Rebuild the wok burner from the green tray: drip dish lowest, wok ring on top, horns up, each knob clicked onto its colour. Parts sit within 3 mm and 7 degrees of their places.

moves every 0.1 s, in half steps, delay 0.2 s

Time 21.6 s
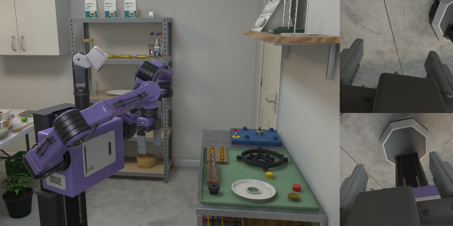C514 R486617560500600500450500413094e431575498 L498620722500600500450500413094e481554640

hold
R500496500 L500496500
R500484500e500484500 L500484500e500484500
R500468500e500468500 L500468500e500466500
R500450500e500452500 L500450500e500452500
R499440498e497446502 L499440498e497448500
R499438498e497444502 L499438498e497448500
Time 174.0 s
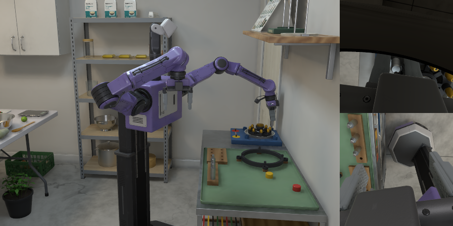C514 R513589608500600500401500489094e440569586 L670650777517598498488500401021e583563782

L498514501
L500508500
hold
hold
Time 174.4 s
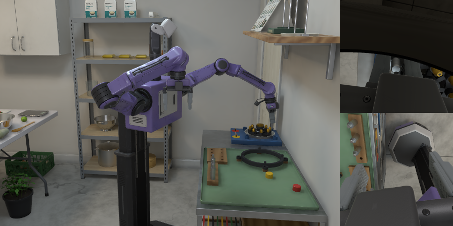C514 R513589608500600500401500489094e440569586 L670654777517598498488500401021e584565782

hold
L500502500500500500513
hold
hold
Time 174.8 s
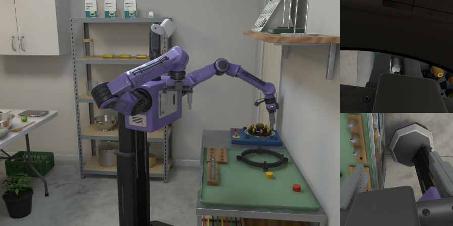C514 R513589608500600500401500489094e440569586 L670654777517598498488500401021e584565782

hold
L500498500
L500488500
L500478500
L500466500
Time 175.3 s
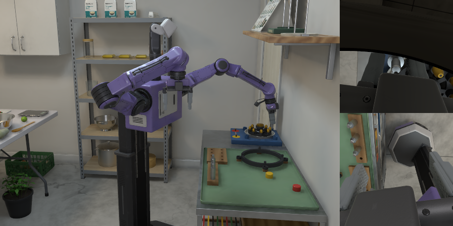C514 R513589608500600500401500489094e440569586 L670654777517598498488500401034e584565782

L500458500
L497454500
L497452495
L482456478500506500500
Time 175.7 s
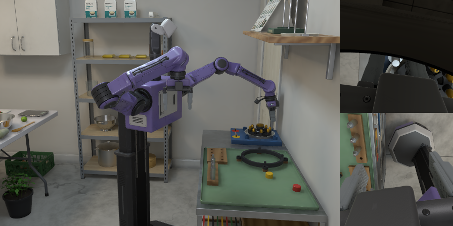C514 R513589608500600500401500489094e440569586 L670649777517598498488500401034e583563782

L465462454500512500504
L444470427501518502500
L430478407501522502500
L420484397501526502500e461444490
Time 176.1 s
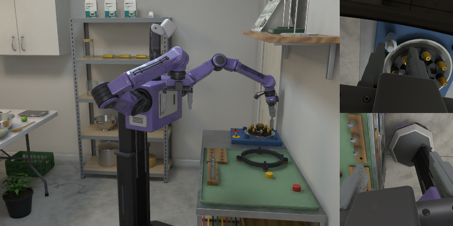C514 R513589608500600500401500489094e440569586 L667641774518598497485500401034e580557783

L418488394500528500500
L418490394500530500500
L418492394498532501500
L419494391498534501500
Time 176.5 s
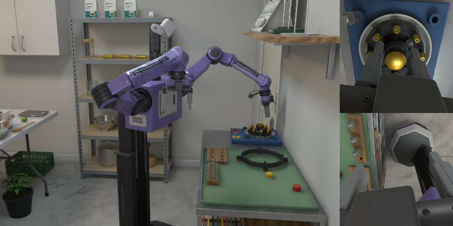C514 R513589608500600500401500489094e440569586 L654638756517598495470501405038e573546781

L419494391498534501500
L419494391500536500500e481478477
L417496392501536502500
L418496394500538503500
